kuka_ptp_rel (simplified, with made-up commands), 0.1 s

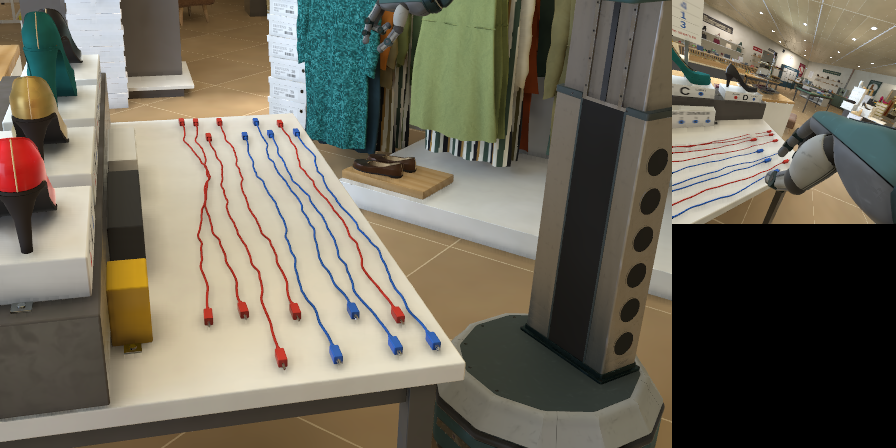R joints 46 54 144 -76 30, 371 -274 260, 50 -8 -86, 33 -90 28, 15, tips 15 25 125, 16 66 126, 6 44 75. Torso joints 857. Base. Camera 1332 1242 628, -46 -79 -41, -87 49 2

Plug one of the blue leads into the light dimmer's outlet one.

PTP_REL {A1 -2.57, A2 -0.24, A3 -1.39, A4 2.29, A5 4.17}
GRIP(8.0)
SET_thumb({thumb_x 1.1, thumb_y 9.8, thumb_z -0.9})
SET_index({index_x 1.8, index_y -9.7, index_z -1.9})
SET_middle({middle_x 0.5, middle_y 0.6, middle_z -2.8})
